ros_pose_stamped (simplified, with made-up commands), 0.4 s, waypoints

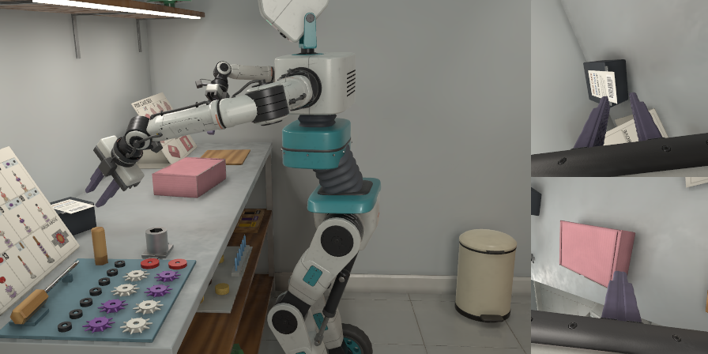R 491 -185 164, -1 56 -83, 1 -83 -56, 0. L 501 548 126, 69 -22 -69, -67 16 -73, 36. Base. Camera -322 1683 512, 30 -92 -25, -95 -30 -3
right_pose: {position: {x: 0.4906, y: -0.1847, z: 0.1642}, orientation: {x: -0.956, y: -0.004, z: 0.002, w: 0.294}}
right_gripper: {position: 0.0000}
left_pose: {position: {x: 0.5011, y: 0.5479, z: 0.1258}, orientation: {x: -0.561, y: 0.727, z: -0.327, w: 0.224}}
left_gripper: {position: 0.0357}
base: {forward: 0.0000, left: 0.0000, turn_left: 0.000}

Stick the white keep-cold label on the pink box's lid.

left_pose: {position: {x: 0.5456, y: 0.5309, z: 0.0866}, orientation: {x: -0.535, y: 0.740, z: -0.330, w: 0.239}}
